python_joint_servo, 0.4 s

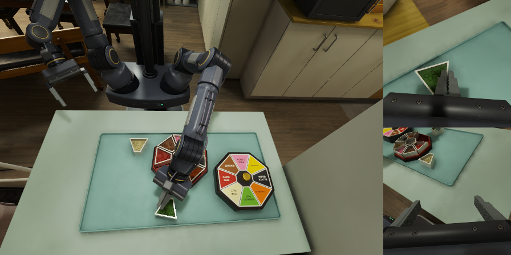R joints 9 -25 -8 130 25 46 111, 340 -231 912, 58 45 -68, 56 -82 -7, 110. L joints -2 52 14 57 -15 41 -26, 729 81 825, 51 -37 -78, -59 -81 0, 2. Torso joints 319. Base. Camera 841 103 1479, -53 13 -84, 7 99 10
right.servo_j([0.161, -0.437, -0.133, 2.264, 0.432, 0.806, 1.936])
right.gripper.move(0.110)
left.servo_j([-0.031, 0.911, 0.237, 0.999, -0.259, 0.712, -0.455])
left.gripper.move(0.002)
torso.move(0.319)
base.move(0.000, 0.000, 0.000)

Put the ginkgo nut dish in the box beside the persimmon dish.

left.servo_j([-0.049, 0.883, 0.238, 0.961, -0.255, 0.778, -0.448])
left.gripper.move(0.000)
